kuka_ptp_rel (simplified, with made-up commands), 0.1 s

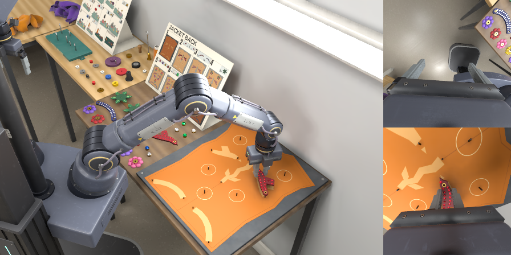R joints 67 34 7 76 -17 54 -82, 287 -665 48, 0 0 -100, 48 -88 0, 24. L joints -22 -4 -24 110 -22 74 5, 340 299 259, 0 0 -100, 0 -100 0, 110. Torso joints 502. Base. Camera -644 -695 1086, 71 21 -68, 29 -96 0

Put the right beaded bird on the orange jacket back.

R: PTP_REL {A1 -0.03, A2 0.36, A3 -0.08, A4 0.05, A5 -0.07, A6 -0.41, A7 0.09}
R: GRIP(0.0)
